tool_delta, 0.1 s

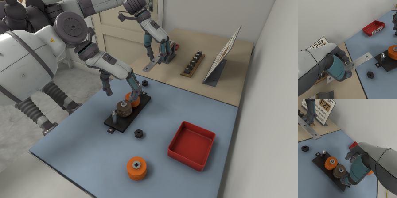R -101 403 472, 0 100 0, 97 0 -24, 67, tips 21 14 153, 34 102 155, 9 102 155. L 35 396 716, 2 100 -1, -88 2 48, 22, tips 22 -37 153, 33 -79 154, 9 -79 154. Base. Camera 1373, 0 67 74, 100 0 0

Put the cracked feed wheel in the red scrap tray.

R502501507500500500499t500500500i500500500m500500500 L500500500500500500485t503470489i498515495m499514494 B500500500
